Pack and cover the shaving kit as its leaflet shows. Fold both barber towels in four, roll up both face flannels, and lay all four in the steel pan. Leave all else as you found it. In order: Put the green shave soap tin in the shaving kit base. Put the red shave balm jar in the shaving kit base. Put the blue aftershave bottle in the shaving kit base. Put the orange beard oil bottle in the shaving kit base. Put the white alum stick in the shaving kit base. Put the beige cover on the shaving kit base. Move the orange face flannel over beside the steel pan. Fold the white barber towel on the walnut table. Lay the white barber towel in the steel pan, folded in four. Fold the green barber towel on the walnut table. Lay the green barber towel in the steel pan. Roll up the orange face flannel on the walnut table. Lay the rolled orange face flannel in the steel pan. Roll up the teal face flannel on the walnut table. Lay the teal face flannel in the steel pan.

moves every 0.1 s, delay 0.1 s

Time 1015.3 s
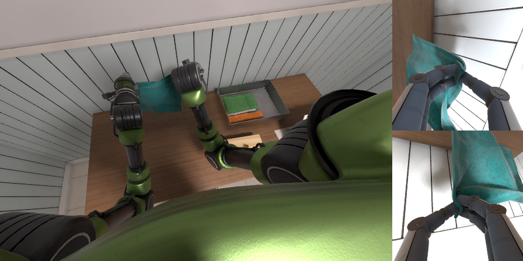C564 R479613372451565557421493440000t500495641i512507644m488507645e524646291 L432614358478564573481423561000t500510643i512492644m488493644e443652245

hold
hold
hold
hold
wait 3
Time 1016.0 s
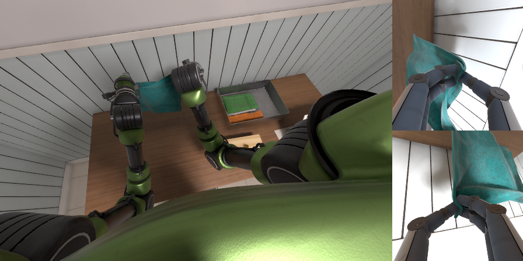C564 R479613372451565557421493440000t500495641i512507644m488507645e524646291 L432614358478564573481423561000t500510643i512492644m488493644e443652245

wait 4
B497501500
B485502499
B470504499
B457507498
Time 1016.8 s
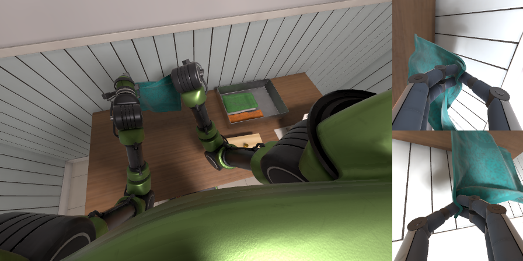C565 R479614371451566557421492440000t500495641i512507644m488507645e524646289 L432614357478565573481424562000t500510643i512493644m488493644e444652243

B451508498
B453507497
B462506498
B478504499
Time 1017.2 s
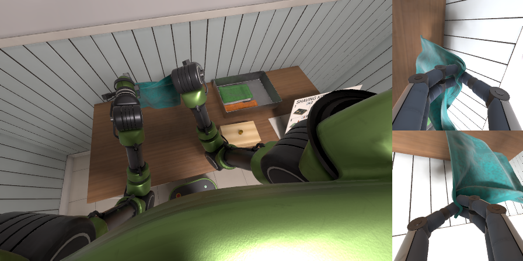C564 R478612373450565558421493439000t500495641i512507644m488507645e523646294 L431612359478563574481423561000t500510643i512493644m488493644e443652248

hold
hold
hold
hold
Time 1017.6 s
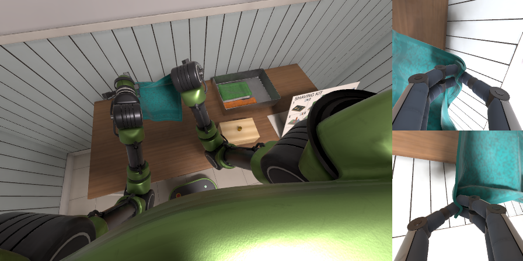C565 R479614372451566557421493440000t500495641i512507644m488507645e524646290 L431614358478564573481424562000t500510643i512493644m488493644e443652244

hold
hold
hold
hold
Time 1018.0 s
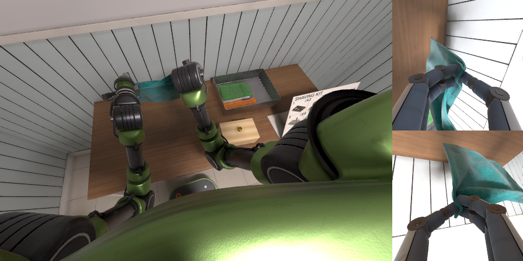C564 R479613372450565557421493440000t500495641i512507644m488507645e524646292 L432613357478564574481423561000t500510643i512493644m488493644e443652245

hold
hold
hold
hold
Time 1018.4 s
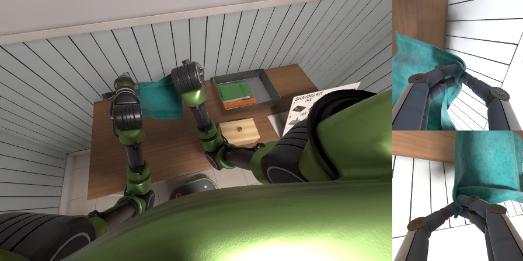C565 R479614372451566557421493440000t500495641i512507644m488507645e524646290 L431614358478564573481423561000t500510643i512493644m488493644e443652244

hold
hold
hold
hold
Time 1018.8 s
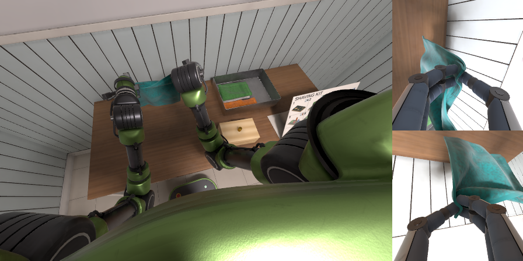C564 R479613372451565557421493440000t500495641i512507644m488507645e524646291 L432613358478564573481423561000t500510643i512493644m488493644e443652245

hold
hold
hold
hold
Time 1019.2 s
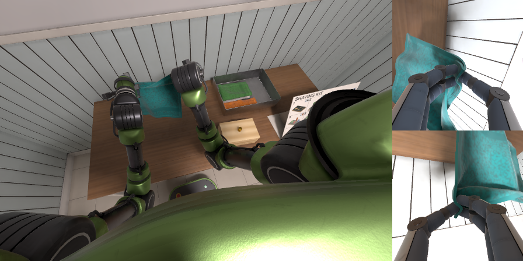C564 R479613372451565557421493440000t500495641i512507644m488507645e524646291 L432613358478564573481423561000t500510643i512493644m488493644e443652245

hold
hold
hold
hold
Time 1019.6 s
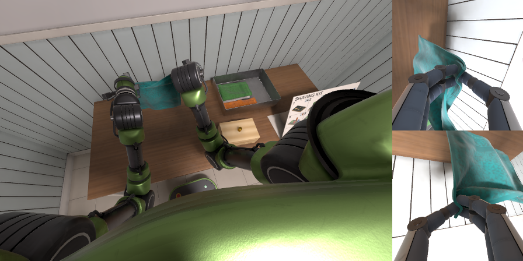C564 R479614372451565557421493440000t500495641i512507644m488507645e524646291 L432614358478564573481423561000t500510643i512493644m488493644e443652245

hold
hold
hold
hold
